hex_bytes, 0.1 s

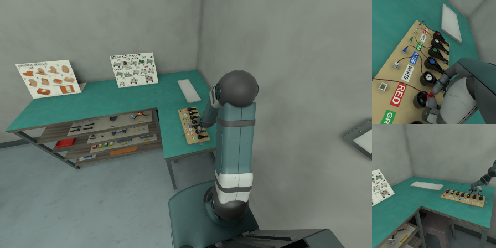R 91 703 555, -6 100 -4, 3 4 100, 2, tips 17 34 106, 19 58 107, 7 44 64. Base. Head -14 49. Camera 746, 0 75 66, 100 0 0

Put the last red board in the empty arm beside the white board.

805800839800800800FFF800800800800800800800800800800800800800800
